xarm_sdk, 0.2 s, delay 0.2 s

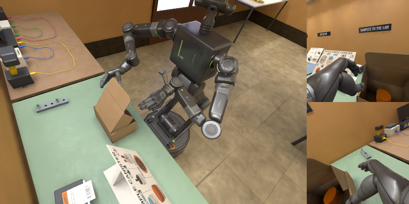R 494 -160 956, 53 65 -55, 76 -65 -2, 96, tips 15 -12 123, 21 105 124, 4 106 126, -13 107 122, -28 104 102. L 441 82 1010, 76 -30 -58, -62 -61 -50, 27, tips 15 -26 125, 23 -68 125, 6 -68 125, -10 -40 66, -21 -39 60. Base. Camera 774 483 1648, -47 -46 -76, -80 59 14
right.set_servo_cartesian([494.3, -159.9, 956.1, -177.7, -56.8, 47.8])
right.set_gripper_position(850)
right.move_thumb(15.4, -12.0, 123.1)
right.move_index(21.5, 105.3, 124.4)
right.move_middle(3.9, 106.3, 125.6)
right.move_ring(-12.6, 106.9, 121.8)
right.move_little(-27.9, 104.1, 102.4)
left.set_servo_cartesian([441.3, 82.4, 1010.0, -139.7, -39.9, -74.3])
left.set_gripper_position(236)
left.move_thumb(15.3, -25.9, 124.8)
left.move_index(23.5, -67.5, 125.1)
left.move_middle(5.9, -67.6, 125.0)
left.move_ring(-9.8, -40.5, 65.8)
left.move_little(-21.2, -38.7, 59.8)
base.move(0.0, 0.0, 0.0)

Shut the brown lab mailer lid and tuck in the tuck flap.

right.set_servo_cartesian([537.6, -160.7, 958.1, -151.1, -54.5, 36.9])
right.move_thumb(15.5, -11.2, 123.5)
right.move_index(21.4, 105.4, 124.5)
right.move_middle(3.7, 105.6, 126.0)
right.move_ring(-12.9, 106.7, 122.0)
right.move_little(-27.8, 104.1, 102.4)
left.set_servo_cartesian([447.4, 39.4, 1047.8, -139.2, -29.1, -80.4])
left.set_gripper_position(235)
left.move_thumb(15.2, -26.0, 124.8)
left.move_index(23.5, -67.4, 125.1)
left.move_middle(5.9, -66.8, 125.1)
left.move_ring(-9.8, -39.9, 66.3)
left.move_little(-20.9, -38.7, 59.8)
base.move(0.0, -0.1, 0.0)
